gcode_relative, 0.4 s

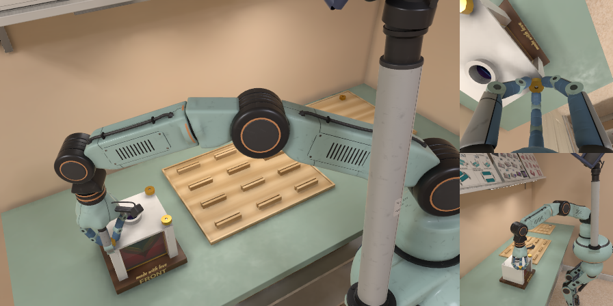R 321 601 157, 1 -1 -100, -38 93 -1, 20, tips 0 -18 147, 16 9 146, -15 8 146. Base. Camera -338 625 876, 69 -37 -62, -49 -87 -4

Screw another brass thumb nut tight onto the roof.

G91 G1 X0.8 Y0.1 Z0.0 A0.4 B0.2 C-45.4 S5.0
